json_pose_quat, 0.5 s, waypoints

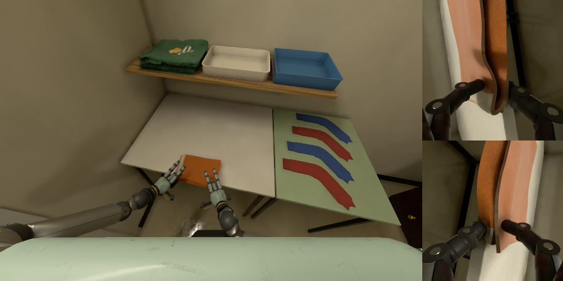R 424 -5 762, 84 29 -46, 43 15 89, 19, tips 0 -18 145, 23 103 129, 0 18 147, -23 102 129. L 467 185 765, 67 -58 -47, -35 31 -88, 20, tips 0 20 145, 23 -101 131, 0 -18 147, -23 -103 129. Base. Head 0 53. Camera 127 1 1556, 61 0 -80, 0 -100 0
{"right": {"position": [0.424, -0.005, 0.762], "rotation": [0.304, 0.495, 0.695, 0.424], "gripper": 0.019, "thumb": [0.000, -0.018, 0.145], "index": [0.023, 0.103, 0.129], "middle": [0.000, 0.018, 0.147], "ring": [-0.023, 0.102, 0.129]}, "left": {"position": [0.467, 0.185, 0.765], "rotation": [0.214, -0.353, 0.780, -0.470], "gripper": 0.020, "thumb": [0.000, 0.020, 0.145], "index": [0.023, -0.101, 0.131], "middle": [0.000, -0.018, 0.147], "ring": [-0.023, -0.103, 0.129]}, "base": [0.000, 0.000, 0.000], "head": [0.000, 0.918]}

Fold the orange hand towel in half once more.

{"right": {"position": [0.422, -0.006, 0.766], "gripper": 0.000, "thumb": [0.000, -0.007, 0.145], "middle": [0.000, 0.008, 0.146], "ring": [-0.023, 0.102, 0.130]}, "left": {"position": [0.464, 0.186, 0.768], "gripper": 0.000, "thumb": [0.000, 0.012, 0.145], "index": [0.023, -0.103, 0.129], "middle": [0.000, -0.008, 0.146]}, "head": [-0.003, 0.918]}
